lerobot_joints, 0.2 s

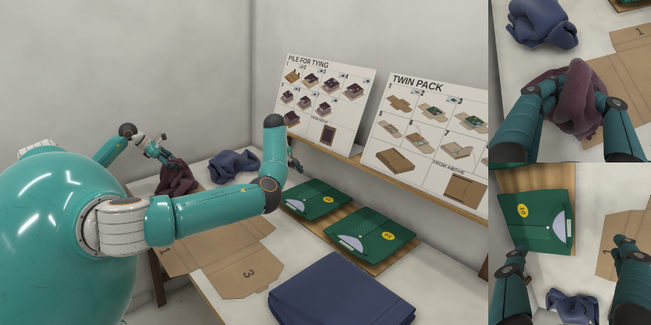R joints 93 42 -47 66 -118 97 47, 668 -188 168, 26 -6 -97, -95 16 -26, 126, tips 0 -75 146, 12 74 147, -12 74 147. L joints 31 42 13 121 -122 88 -96, 515 284 120, 58 -37 -72, -54 -84 0, 4, tips 0 15 145, 12 -6 147, -12 -6 147. Torso joints 440. Base. Camera -138 -763 757, 63 62 -47, 69 -72 -1
{"right_j1.pos": 93.0, "right_j2.pos": 41.8, "right_j3.pos": -46.6, "right_j4.pos": 66.2, "right_j5.pos": -118.1, "right_j6.pos": 97.2, "right_j7.pos": 46.9, "right_grip.pos": 100, "right_thumb_x.pos": 0.0, "right_thumb_y.pos": -75.0, "right_thumb_z.pos": 145.6, "right_index_x.pos": 11.5, "right_index_y.pos": 73.7, "right_index_z.pos": 146.7, "right_middle_x.pos": -11.5, "right_middle_y.pos": 73.7, "right_middle_z.pos": 146.7, "left_j1.pos": 30.7, "left_j2.pos": 42.2, "left_j3.pos": 12.6, "left_j4.pos": 121.0, "left_j5.pos": -122.2, "left_j6.pos": 88.1, "left_j7.pos": -96.1, "left_grip.pos": 3, "left_thumb_x.pos": 0.0, "left_thumb_y.pos": 15.2, "left_thumb_z.pos": 144.9, "left_index_x.pos": 11.5, "left_index_y.pos": -6.0, "left_index_z.pos": 146.8, "left_middle_x.pos": -11.5, "left_middle_y.pos": -6.0, "left_middle_z.pos": 146.6, "t1.pos": 439.9, "forward.pos": 0.0, "left.pos": 0.0, "turn_left.pos": 0.0}

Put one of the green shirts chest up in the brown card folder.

{"right_j1.pos": 93.0, "right_j2.pos": 41.8, "right_j3.pos": -46.6, "right_j4.pos": 66.2, "right_j5.pos": -118.1, "right_j6.pos": 97.2, "right_j7.pos": 46.9, "right_grip.pos": 100, "right_thumb_x.pos": 0.0, "right_thumb_y.pos": -74.9, "right_thumb_z.pos": 145.6, "right_index_x.pos": 11.5, "right_index_y.pos": 73.6, "right_index_z.pos": 146.8, "right_middle_x.pos": -11.5, "right_middle_y.pos": 73.6, "right_middle_z.pos": 146.8, "left_j1.pos": 30.0, "left_j2.pos": 42.6, "left_j3.pos": 13.1, "left_j4.pos": 117.4, "left_j5.pos": -121.4, "left_j6.pos": 85.8, "left_j7.pos": -99.5, "left_grip.pos": 2, "left_thumb_x.pos": 0.0, "left_thumb_y.pos": 14.2, "left_thumb_z.pos": 144.7, "left_index_x.pos": 11.5, "left_index_y.pos": -5.5, "left_index_z.pos": 146.9, "left_middle_x.pos": -11.5, "left_middle_y.pos": -5.1, "left_middle_z.pos": 146.5, "t1.pos": 439.9, "forward.pos": 0.0, "left.pos": -0.1, "turn_left.pos": 0.0}
